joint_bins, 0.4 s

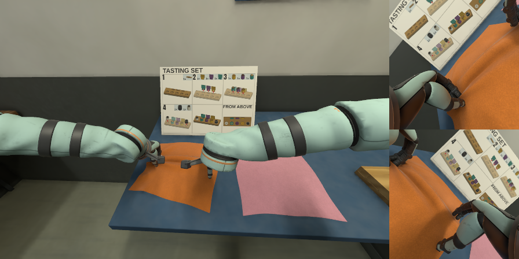R joints 124 44 -101 109 -139 81 -101, 567 -20 28, 1 1 -100, 100 -1 1, 62, tips 13 2 105, 17 77 105, 3 76 106. L joints 122 68 -110 115 76 -63 104, 592 172 14, 1 0 -100, -100 2 -1, 2, tips 14 -26 106, 18 -42 103, 4 -41 101. Torso joints 104. Base. Camera 261 6 413, 80 6 -60, 6 -100 -2

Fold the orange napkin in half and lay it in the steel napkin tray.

125 126 126 128 123 127 132 215 128 126 128 128 130 128 128 130 128 129 128 128 128 129 128 127 0 128 128 128 128 128 128 128 128 128 128 128 128 128
